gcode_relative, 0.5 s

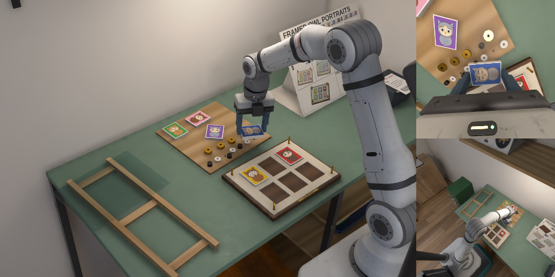R 597 -19 83, 0 3 -100, -40 -91 -3, 69. Base. Camera -319 810 1032, 63 -46 -63, -58 -81 0

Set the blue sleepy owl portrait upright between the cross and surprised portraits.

G91 G1 X-96.8 Y10.1 Z-1.8 A0.5 B0.5 C-53.0 S57.7
